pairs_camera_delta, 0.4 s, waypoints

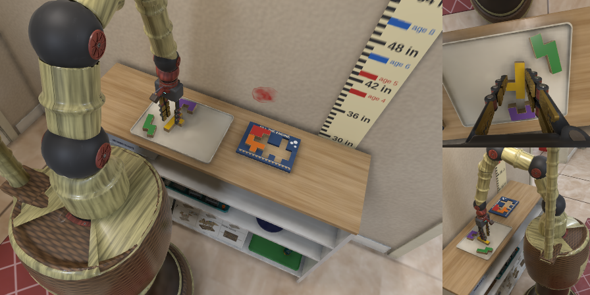R -196 -120 1226, -8 59 80, -87 -43 23, 38. Base. Camera 1010, 8 -58 -81

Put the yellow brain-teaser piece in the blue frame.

position x=-9 y=+2 z=+6 rotation rx=+0.1 ry=-0.3 rz=+0.3 | base forward=+0 left=+0 turn_left=+0.0
